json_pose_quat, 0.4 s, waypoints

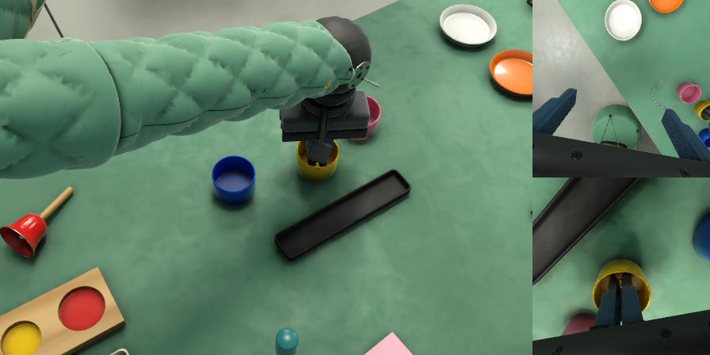R 738 -180 21, 0 0 -100, -95 -31 0, 4. L 810 132 255, 0 0 -100, 0 -100 0, 110. Camera 776 -686 750, -12 53 -84, 97 24 1
{"right": {"position": [0.738, -0.180, 0.021], "rotation": [0.001, 0.809, -0.588, -0.003], "gripper": 0.004}, "left": {"position": [0.810, 0.132, 0.255], "rotation": [0.001, -1.000, 0.000, 0.001], "gripper": 0.110}}

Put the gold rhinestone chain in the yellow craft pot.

{"right": {"position": [0.738, -0.180, 0.025], "rotation": [0.000, 0.810, -0.587, -0.003], "gripper": 0.019}}
